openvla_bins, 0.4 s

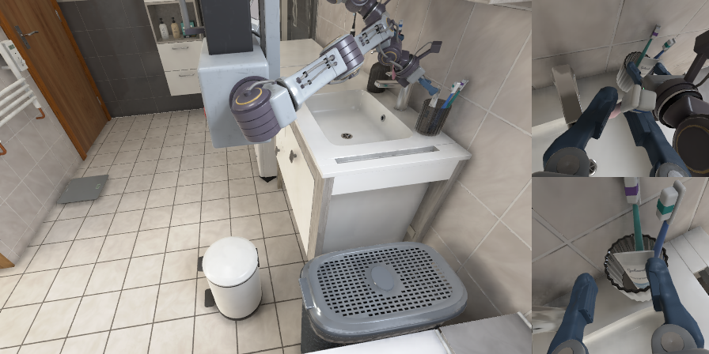R 511 -285 825, 83 47 30, -11 66 -74, 45. L 417 -438 828, 78 62 13, -37 61 -70, 6. Base. Camera 1387, -4 -76 -65

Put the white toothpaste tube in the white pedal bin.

145 138 126 126 131 134 159 128 128 128 128 128 128 2 128 128 128
